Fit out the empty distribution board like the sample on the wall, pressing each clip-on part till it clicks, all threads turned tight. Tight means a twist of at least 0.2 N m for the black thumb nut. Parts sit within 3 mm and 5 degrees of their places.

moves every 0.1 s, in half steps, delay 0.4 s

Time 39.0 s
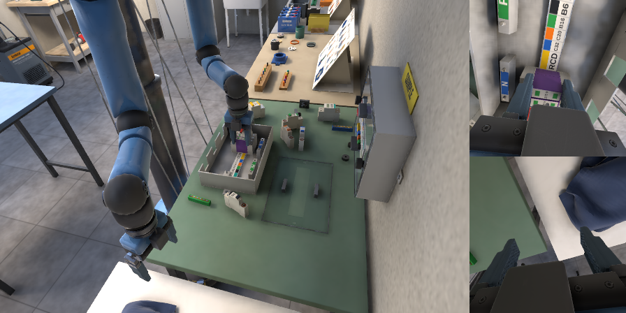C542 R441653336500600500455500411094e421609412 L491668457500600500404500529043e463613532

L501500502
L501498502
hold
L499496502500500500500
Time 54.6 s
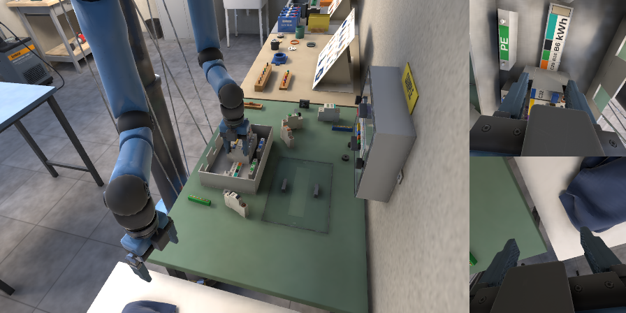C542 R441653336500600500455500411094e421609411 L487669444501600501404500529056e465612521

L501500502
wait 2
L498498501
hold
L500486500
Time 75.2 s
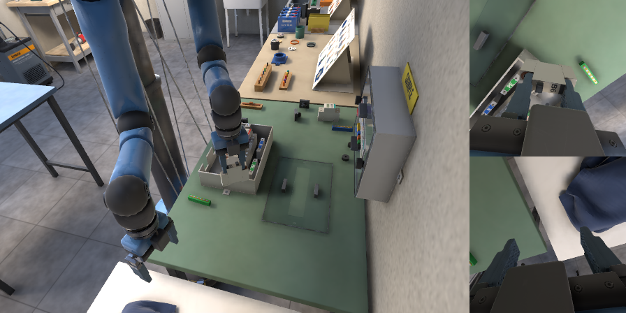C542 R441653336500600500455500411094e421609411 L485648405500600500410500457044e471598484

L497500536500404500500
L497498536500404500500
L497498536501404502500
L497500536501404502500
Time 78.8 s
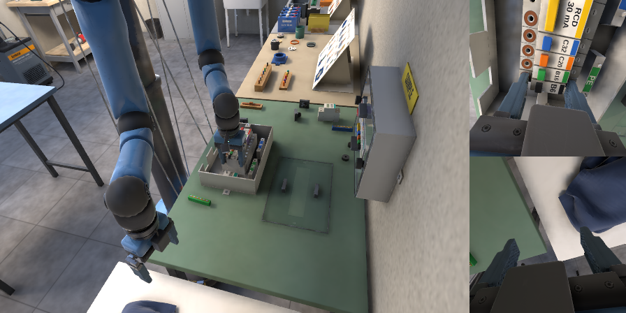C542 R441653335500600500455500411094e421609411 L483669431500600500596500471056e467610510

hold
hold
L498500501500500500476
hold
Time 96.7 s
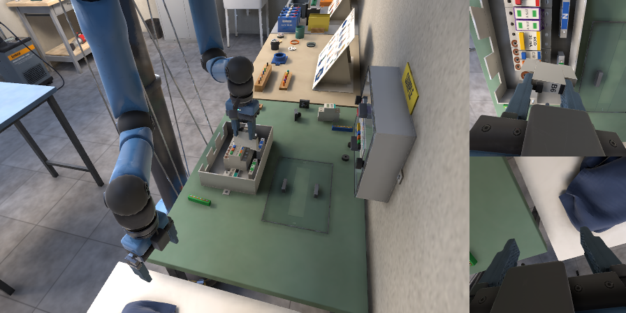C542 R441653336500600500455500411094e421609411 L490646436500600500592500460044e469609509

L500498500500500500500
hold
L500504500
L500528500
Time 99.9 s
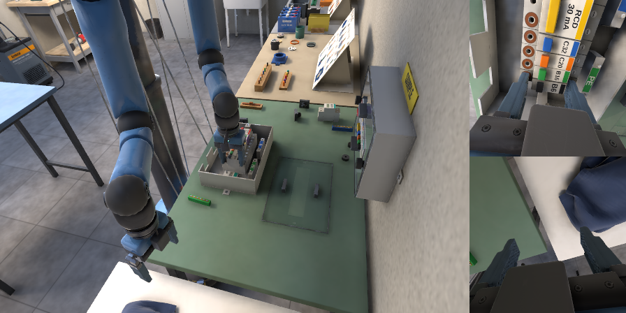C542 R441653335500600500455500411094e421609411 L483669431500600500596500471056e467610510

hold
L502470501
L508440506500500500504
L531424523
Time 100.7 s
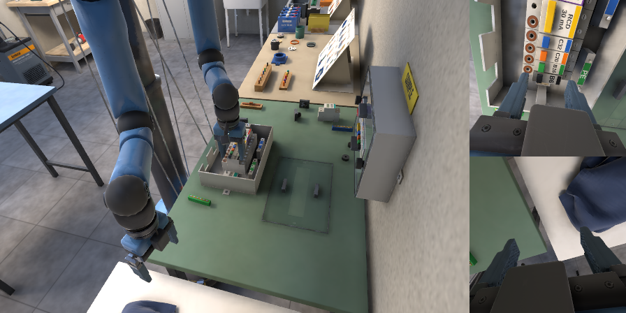C542 R441653336500600500455500411094e420609411 L486658434501600500596499471056e467610511

L603510576502498499500
L603512576502496499500
L603512576
L603512576
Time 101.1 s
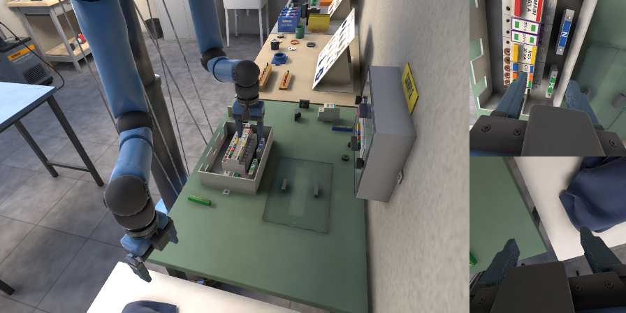C542 R441653336500600500455500411094e420609411 L505652448500600499596500472060e470611518

L605512576499498498500
L605514576499496498500
L605514578
L605512578502498499500
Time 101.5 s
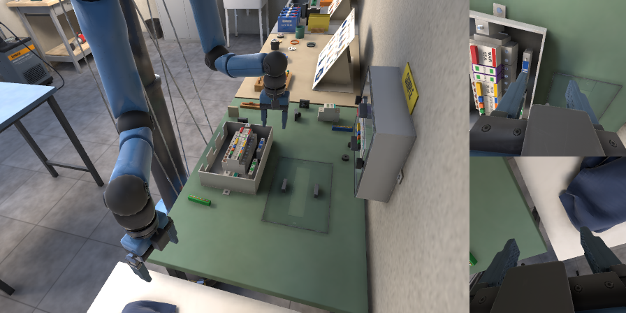C542 R441653336500600500455500411094e420609411 L527654464500600500596500474060e473612521

L605510576
L605512576501498498500
L605512576501496498500
L603510576
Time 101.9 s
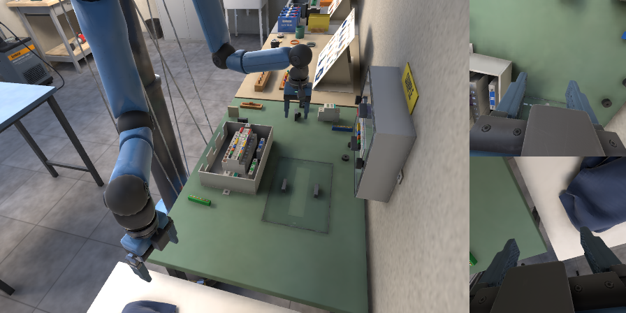C542 R441653336500600500455500411094e420609411 L550657481500600499597500476060e482610522

L598510571
L577508556
L552506540499498498500
L526502520
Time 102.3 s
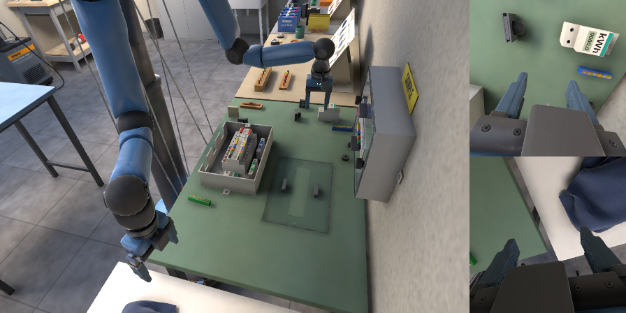C542 R441653336500600500455500411094e421609411 L572659497500600500597500477060e496606522

L508498506
hold
hold
L500522500
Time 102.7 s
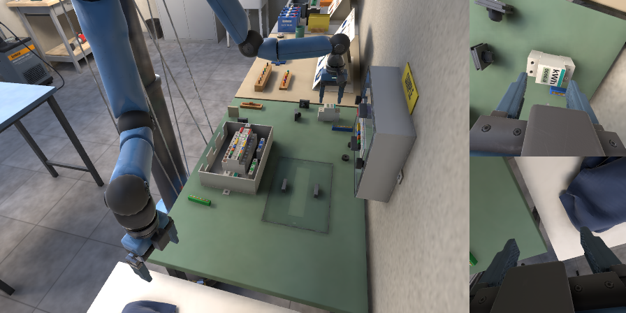C542 R441653336500600500455500411094e421609411 L584661506500600499598500478060e506601524

L500542500502502501500
L500546500
L502536499500502500472
L500520500
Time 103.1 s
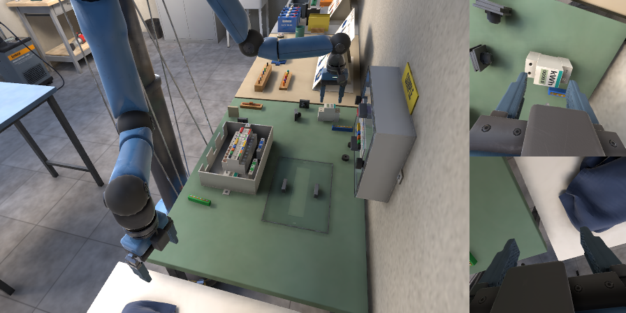C542 R441653336500600500455500411094e421609411 L584662506501600500598499478060e506601524

hold
hold
hold
hold
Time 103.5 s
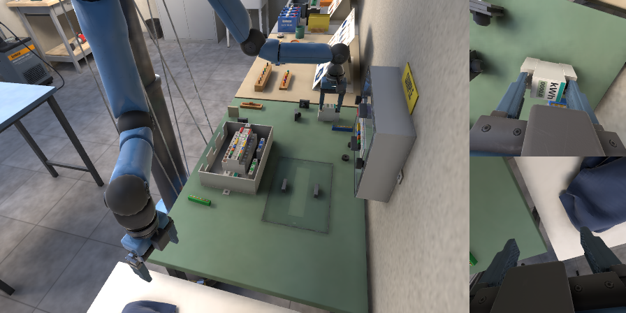C542 R441653336500600500455500411094e421609411 L585670506500600500597500477060e507600523

L500494500
L500470500
L498440499
L487410489
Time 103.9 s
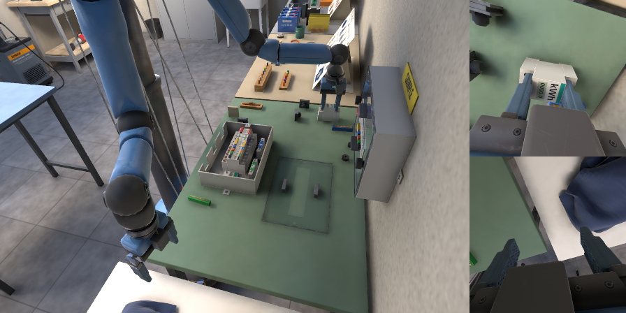C542 R441653336500600500455500411094e421609411 L584670506500600500597500477044e507600523

L469398475
L443418455
L419446435
L403476424501502502500
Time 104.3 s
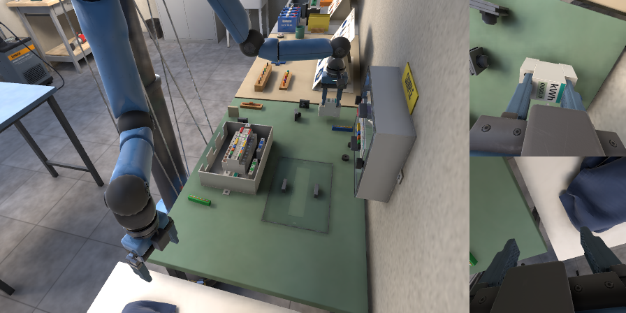C542 R441653336500600500455500411094e421609411 L583659505500600500597500477044e505602523

L398492421
L397500422501502502500
L398502421
L398502421498502501500
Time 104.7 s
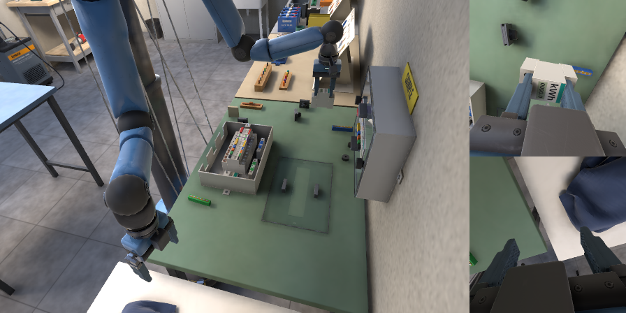C542 R441653336500600500455500411094e421609411 L568646492500600501597500476044e495606520

L397502422498502501500
L396500420
L398500419501502502500
L398500421
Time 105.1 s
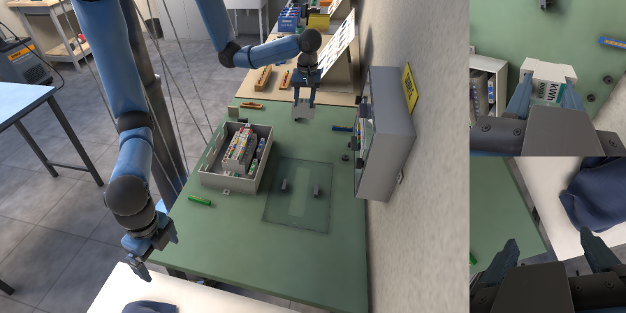C542 R441653336500600500455500411094e421609411 L546646476500600501597500475044e482610519

L398502421500502500500
L398502421498502501500
L398500421499502502500
L398500421
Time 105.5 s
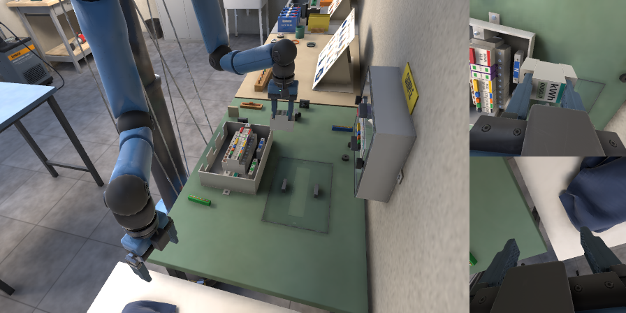C542 R441653336500600500455500411094e421609411 L524646459500600501597500474044e475611517

L401500423500502500500
L409502429
L419504435498502501500
L435508449
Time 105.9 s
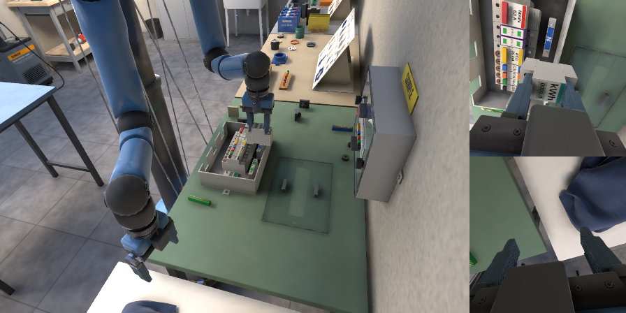C542 R441653336500600500455500411094e421609411 L502646442500600501596500473044e471610512

L453510465
L475508482
hold
hold
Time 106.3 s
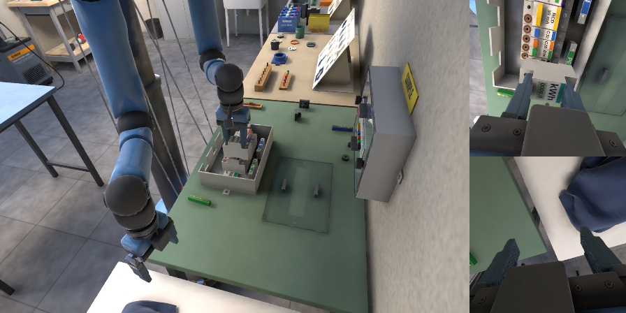C542 R441653336500600500455500411094e421609411 L484647428501600501596500471044e468608504

hold
L501524502500502500500
L501550504
L502566506
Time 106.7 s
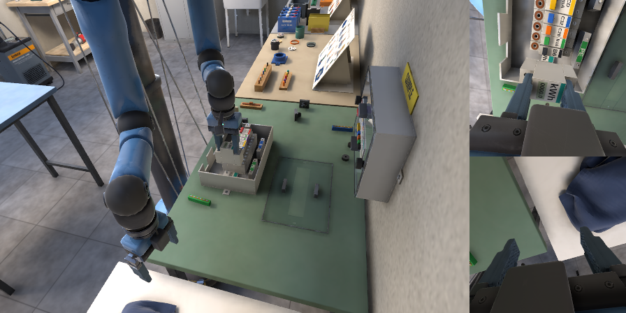C542 R441653336500600500455500411094e421609411 L481648426500600500596500471044e468607502

L501566502498500501500
L501554502
L501540504
L499528504
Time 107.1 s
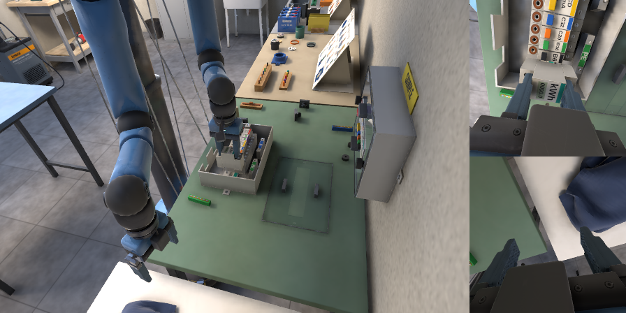C542 R441653336500600500455500411094e421609411 L481658426500600501596500470044e467608504

L499522502
L500518500
L500520500
L500530500
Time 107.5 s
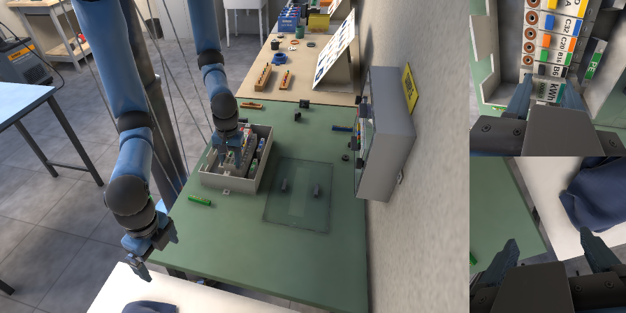C542 R441653336500600500455500411094e421609411 L482668427500600500596500470044e467609506

L501536502
L500536500
L500534500500500500512
L500520500
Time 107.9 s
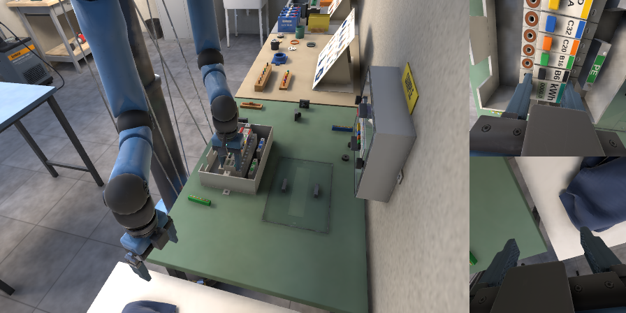C542 R441653336500600500455500411094e421609412 L481669427500600500596500470044e467608505

L500504500
L500500500
hold
hold
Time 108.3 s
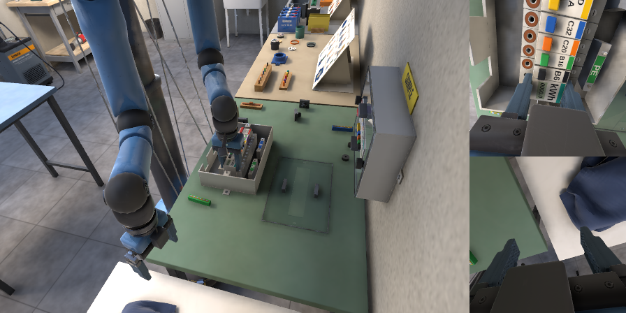C542 R441653336500600500455500411094e420609412 L481669427500600500596500470044e467608505

hold
hold
hold
hold
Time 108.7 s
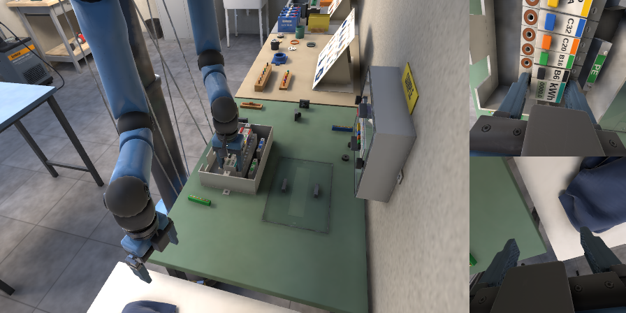C542 R441653335500600500455500411094e421609411 L481669427500600500596500470056e467609505

hold
hold
L502472501
L507444504500502500500
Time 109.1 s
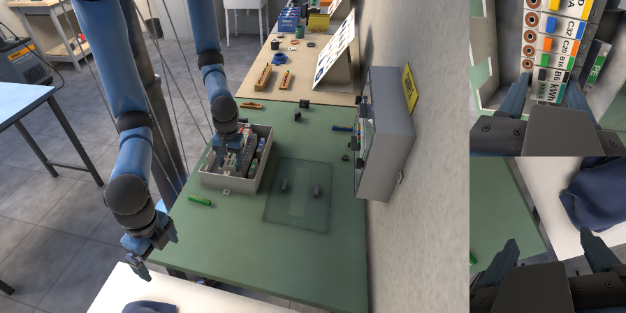C542 R441653336500600500455500411094e421609411 L481669427500600500596500470056e467609506

L526424514500510500500
L548418526500520500474
L577438540499530498500
L598468550501538496500
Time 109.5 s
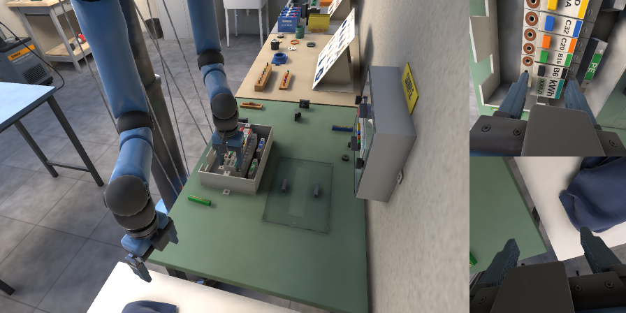C542 R441653336500600500455500411094e420609411 L482663427500600500595500470056e467609506

L606490557501542496500
L608498556501542498500
L608500556501542496500
L608500556501542496500
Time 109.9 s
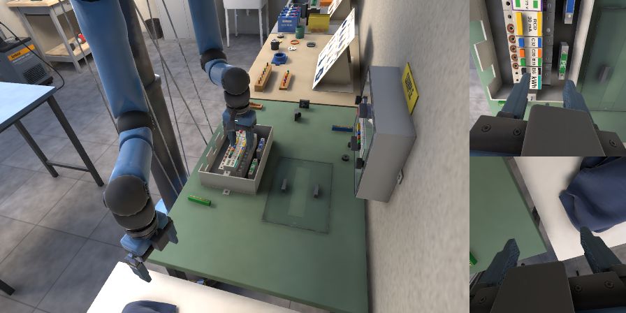C542 R441653336500600500455500411094e420609411 L498650435501600499587498451036e471609509

L608502556503542495500
L610500556503542495500
L610500556500544494500
L608502556500544494500
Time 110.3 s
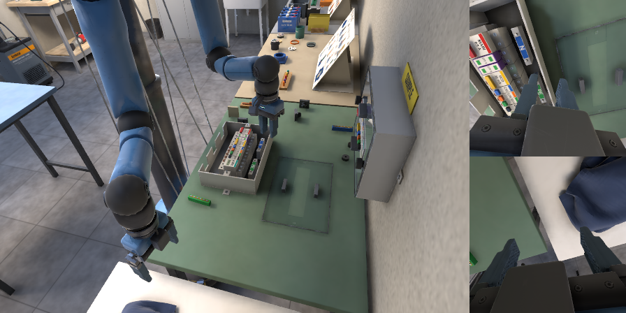C542 R441653336500600500455500411094e421609411 L521649447503600498567497426030e476610513

L608500556503542495500
L608500556503542495500
L608500554503542495500
L610500556503542495500
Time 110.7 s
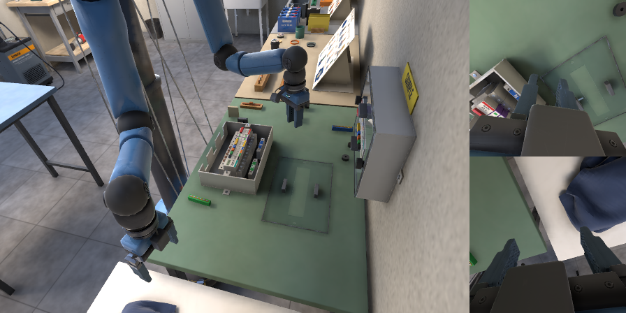C542 R441653336500600500455500411094e420609411 L545650459506600498539495408030e484608513

L610500556502542493500
L606506555504542493500
L598526550505538495500
L588552545503534495500
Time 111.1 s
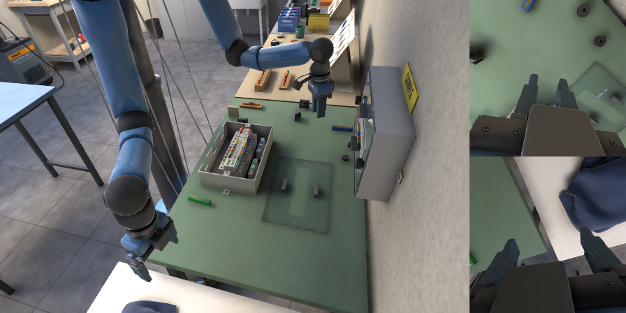C542 R441653336500600500455500411094e421609411 L569650472508600497508497400030e496604513

L560580532503524495500
L531594517501514498500
L512582505
L502558499
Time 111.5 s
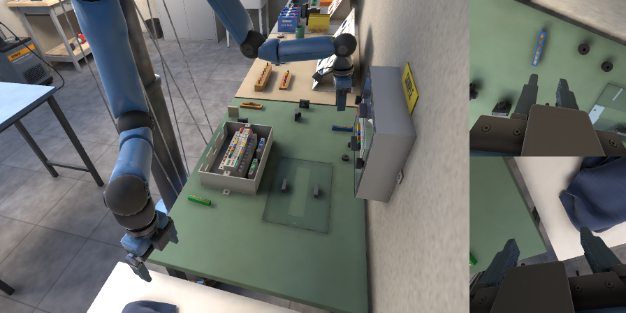C542 R441653336500600500455500411094e421609411 L590656483510599497479499402030e510597514

L498530499
hold
hold
L498518499
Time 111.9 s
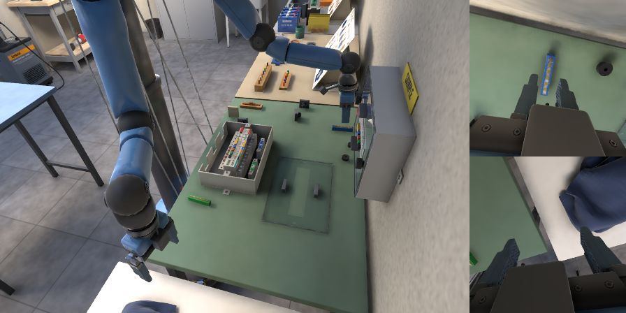C542 R441653336500600500455500411094e421609411 L595673485511599497473500404030e516592514

L498536501499498498500
L498538501
L498530501500500500476
L500516500
